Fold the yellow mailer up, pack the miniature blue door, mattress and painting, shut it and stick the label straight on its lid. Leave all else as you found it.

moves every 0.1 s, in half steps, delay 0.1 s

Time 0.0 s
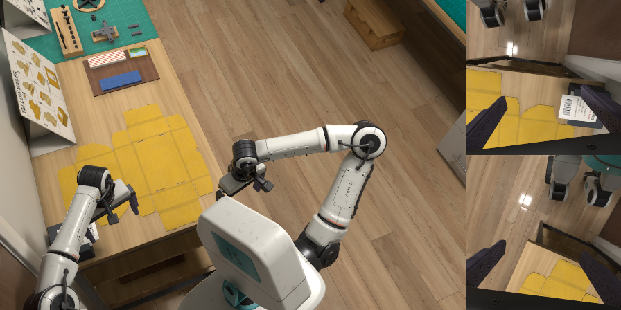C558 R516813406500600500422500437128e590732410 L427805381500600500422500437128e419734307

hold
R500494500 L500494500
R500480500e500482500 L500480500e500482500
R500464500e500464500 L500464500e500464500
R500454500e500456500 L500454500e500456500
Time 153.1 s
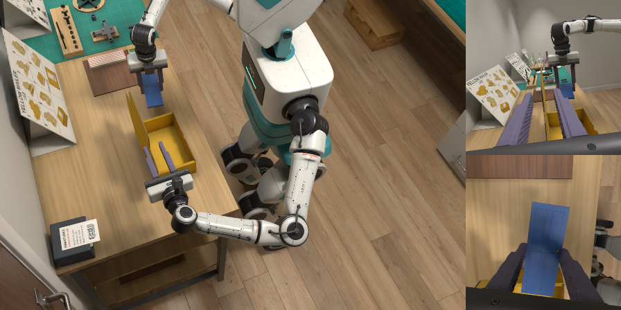C558 R439829523500600500595500531057e461757596 L450791439460509591592500540036e551799377

R532502414500486500500
R530500414
R530500412
R528500411
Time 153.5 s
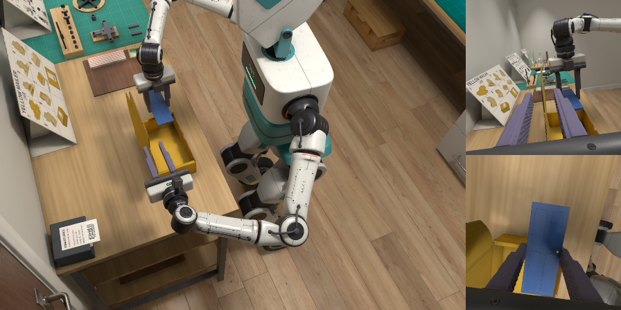C558 R446829504500600501591500541057e455756580 L450791439460509591592500540036e551799377

R528500411e495492420
R530502414e499494419
R528506415e503502419
R523528431e503516434
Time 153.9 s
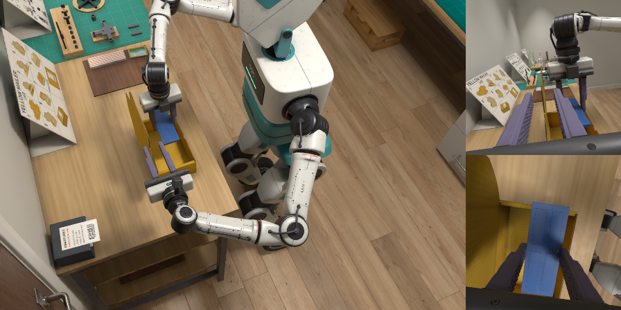C558 R453829484500600501591500541057e454755561 L450791439460509591592500540036e551799377

R516544450e502524452
R508532475e502512478
R503510492498500500500e500502498
R500500500
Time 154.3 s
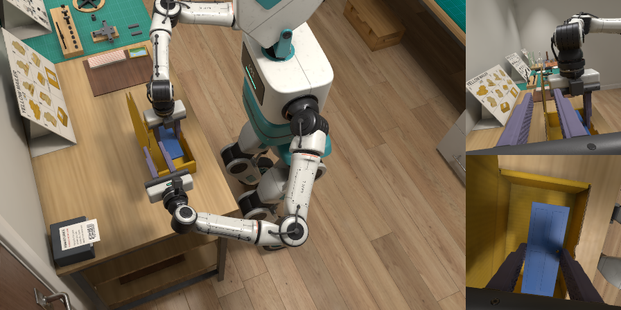C558 R456836475500600501591500541057e454758549 L450791439460509591592500540036e551799377

hold
R498506500
R500532500
R500562500
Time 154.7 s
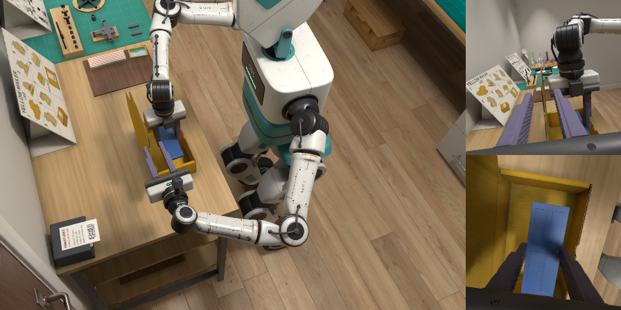C558 R456836475500600500591500541057e454758549 L450791439460509591592500540036e551799377

R500576502
R500572502
R500554500
R500534500500500500510e500510498
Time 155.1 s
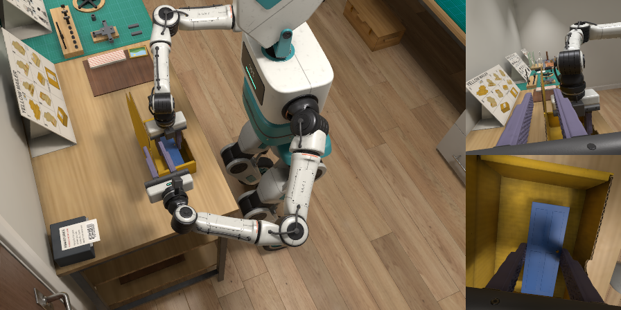C558 R456853475500600500591499541057e453767548 L450791439460509591592500540036e551799377

R500514500
R500502500
hold
hold
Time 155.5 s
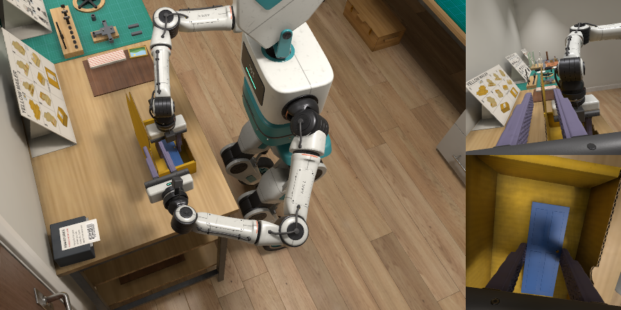C558 R456856475500600500591499541065e453768547 L450791439460509591592500540036e551799377

hold
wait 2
R500450500
R500402502
R496386510
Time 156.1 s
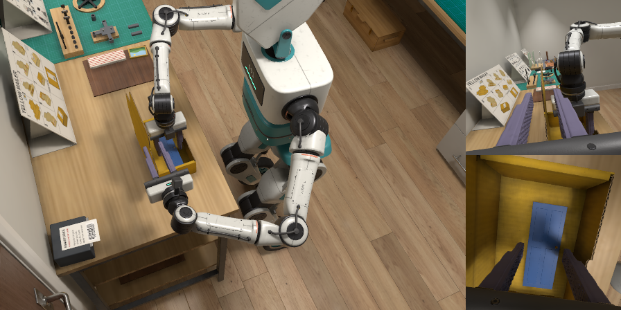C558 R456848475500600500591500541067e453766548 L450791439460509591592500540036e551799377

R492398525e505442531
R481430558e500458561
R470464588e498480589
R463488605
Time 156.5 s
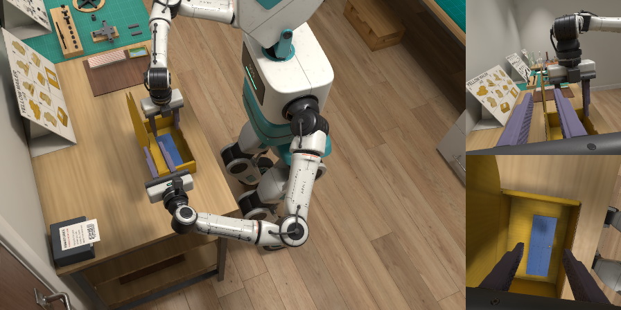C558 R453830481500600500591500541067e454755556 L450791439460509591592500540036e551799377

R464498608
R464500608
R462500609502504500503
R458502607502520500500e526504589
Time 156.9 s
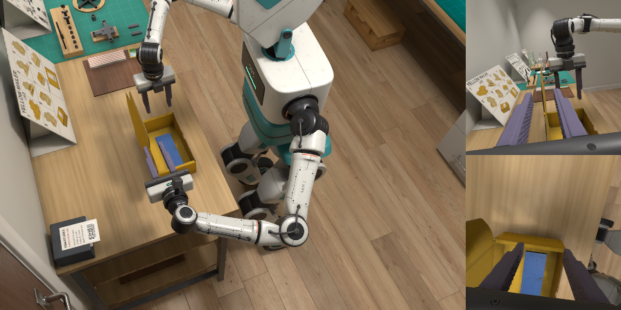C558 R444829508500600500591500541067e455756580 L450791439460509591592500540036e551799377

R453504604502538500505e530504580
R444506598502548500500e529510570
R436510593502554500503e526512555
R431512588500556500500e522510542
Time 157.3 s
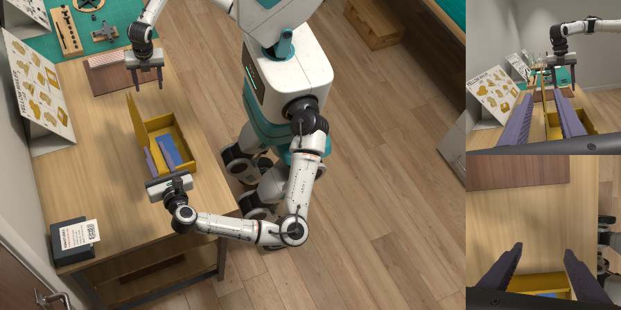C558 R433830531500600500599500512075e461758599 L450791439460509591592500540036e551799377

R427512588500556500503
R427512588502556500500
R429512588502556500503
R427512588502556500500
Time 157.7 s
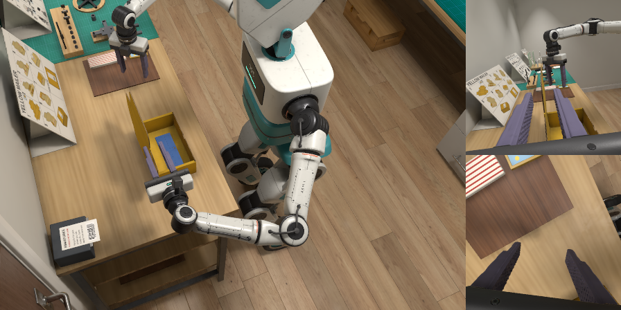C558 R417832550501600500595499469081e466761607 L450791439460509591592500540036e551799377

R427512588502554502500e500506502
R427512586502554502500e500500498
R427510586500556502500
R427512586500556502500
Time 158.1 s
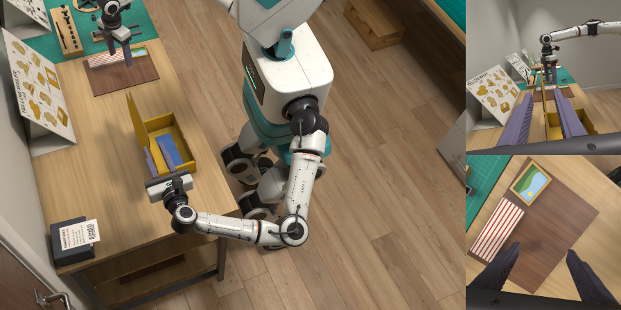C558 R403835568501600500577499436081e466763608 L450791439460509591592500540036e551799377

R430520584502552502500
R445548564502540500500
R463568541502524500500
R479550519502510502500
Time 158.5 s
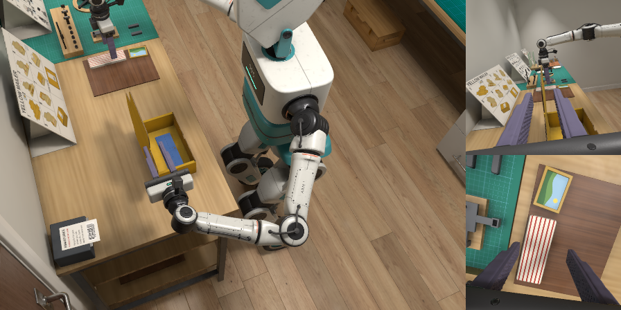C558 R388843586502600499545499411081e462767601 L450791439460509591592500540036e551799377

hold
R498500498
hold
R498504498
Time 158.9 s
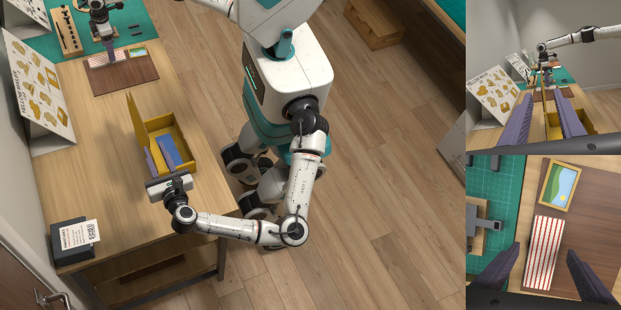C558 R387847588500600500543499410081e460771599 L450791439460509591592500540036e551799377

R501522496502506500500
R503540494502510500500
R501540496
R500530498
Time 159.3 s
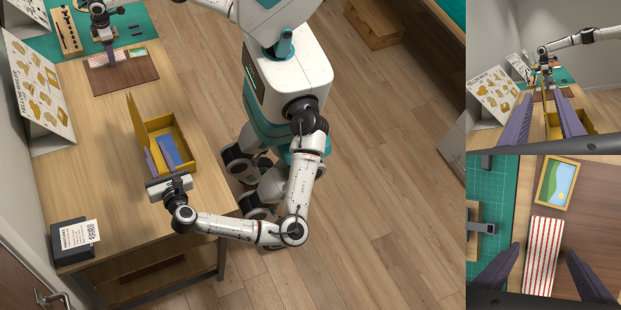C558 R387853587500600501539501408081e460773599 L450791439460509591592500540036e551799377

R500514498e500498500
R500504500
hold
R500500500498500500466
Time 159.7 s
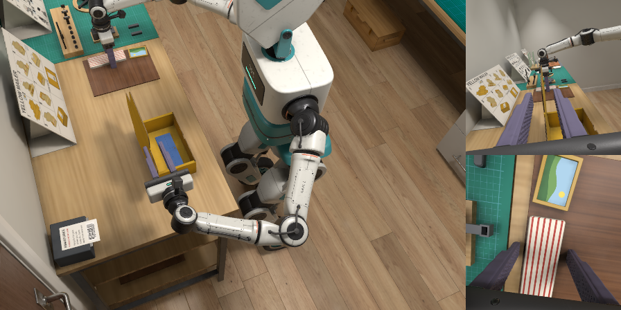C558 R387856587500600501539501408081e460773598 L450791439460509591592500540036e551799377

hold
hold
hold
hold
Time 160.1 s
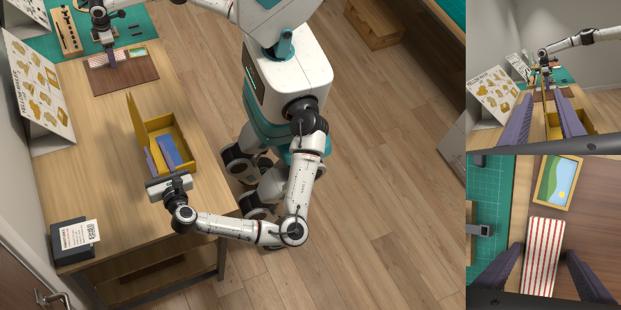C558 R387856587500600500539500408080e460774598 L450791439460509591592500540036e551799377

hold
hold
hold
R498452500
R500406500500496500500
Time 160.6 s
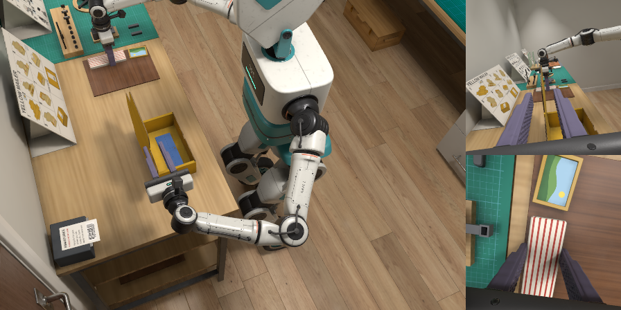C558 R387855587501600500539500408055e460774598 L450791439460509591592500540036e551799377

R505390495502476500500
R512400486502454500500
R533428461500444498500e519460521
R555460436500442498500
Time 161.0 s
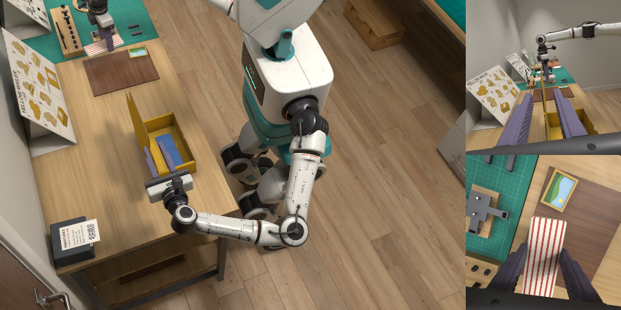C558 R389832584499600500560501420055e462765601 L450791439460509591592500540036e551799377

R567484422500442498500
R570498416498442498500
R571502414498442498500
R571502414498442498500e505492505
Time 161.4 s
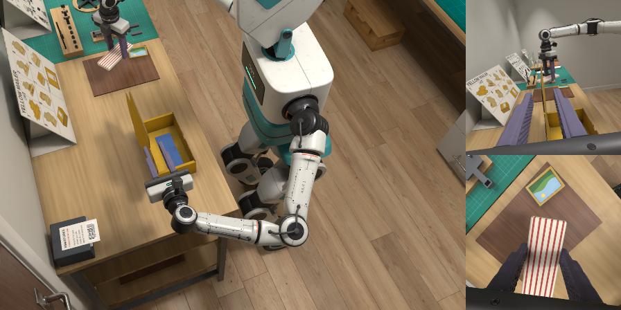C558 R403829567499600501589501454055e466761607 L450791439460509591592500540036e551799377

R571502414498442498500
R571502414498442498500
R571502414500442498500
R571502414500442498500
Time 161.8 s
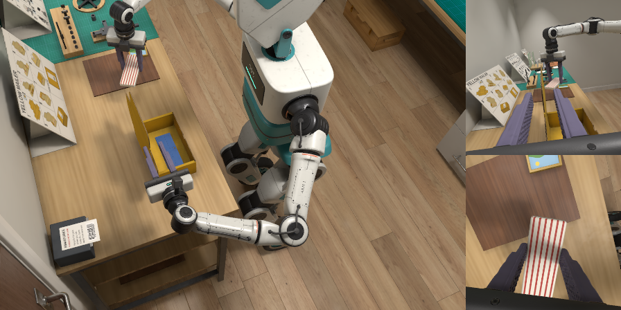C558 R417829551499600501600501492055e466760607 L450791439460509591592500540036e551799377

R568502416498442498500e483490469
R568500416498446498500e481488465
R565500413498466500500e477490454
R559502408498486500500e473488439
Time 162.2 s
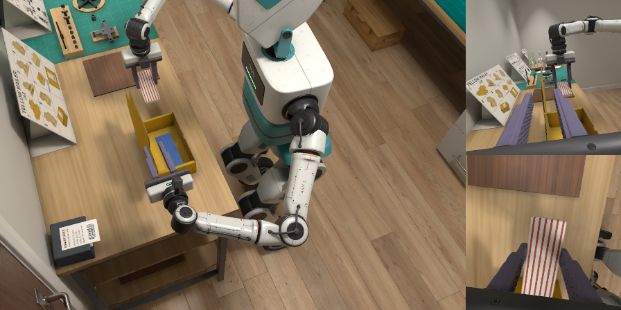C558 R434829530500600501592500538055e462758600 L450791439460509591592500540036e551799377

R548502402e471488427
R539500399e472492412
R535502396e476492407
R535502396
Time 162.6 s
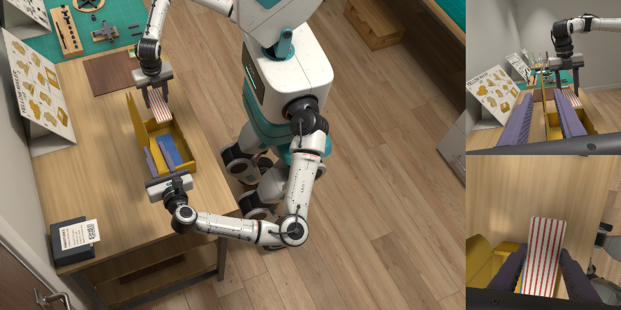C558 R444829508500600501591500541055e456755584 L450791439460509591592500540036e551799377

R535500398
R532506400
R526528415e499508417
R521546434
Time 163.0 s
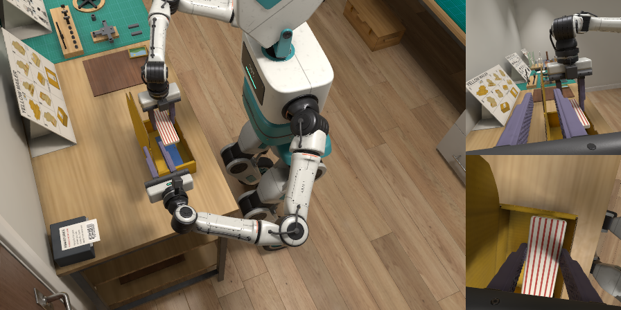C558 R452831485500600501591500541055e453755562 L450791439460509591592500540036e551799377

R512532465
R502512490
hold
hold
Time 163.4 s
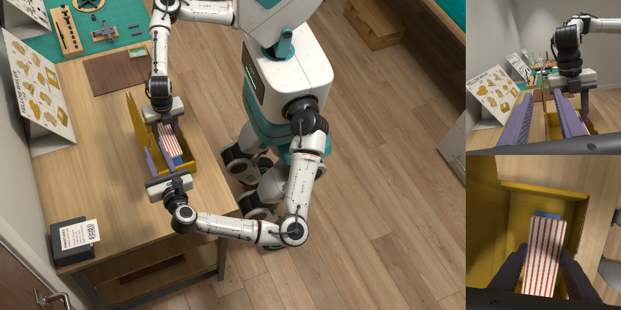C558 R454836479500600500591500541055e454758553 L450791439460509591592500540036e551799377

R500526502
R502552502
R502562502
R500558502
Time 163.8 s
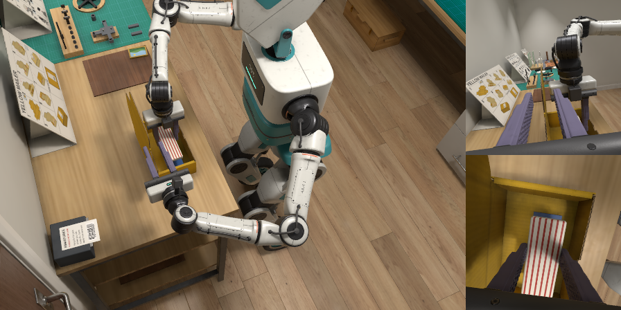C558 R454844479500600500591500541055e453761553 L450791439460509591592500540036e551799377

R500546500
R500532500500500500510
R500514500
R500504500
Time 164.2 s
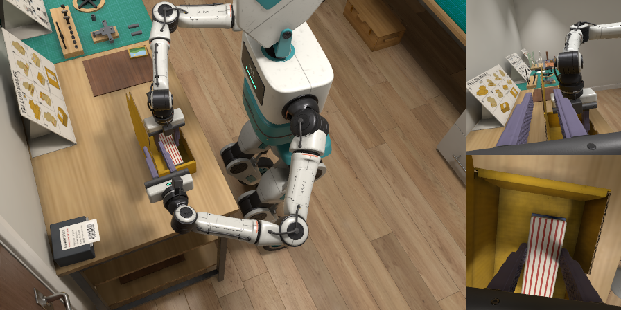C558 R454853479500600500591500541055e452767552 L450791439460509591592500540036e551799377

R500500500
hold
hold
R500446500e503462505
R499394504
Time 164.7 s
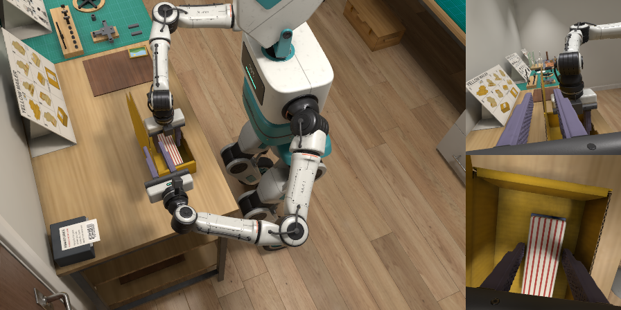C558 R454852479500600500591500541065e452767552 L450791439460509591592500540036e551799377

R492386527
R483408556
R472446587
R464482610e507490605
